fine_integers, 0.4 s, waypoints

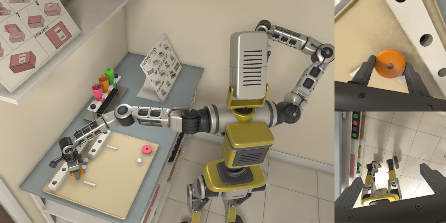R 366 -171 415, 0 0 -100, 0 -100 0, 110. L 81 762 53, 0 0 -100, 97 25 0, 55. Base. Camera -760 456 1250, 71 -12 -70, -14 -99 2
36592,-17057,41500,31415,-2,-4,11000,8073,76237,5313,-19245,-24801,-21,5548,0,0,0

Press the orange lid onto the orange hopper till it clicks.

36613,-17087,41515,31420,-1,-5,11000,8126,76285,21045,-19255,-24808,-9,4568,20,1,0
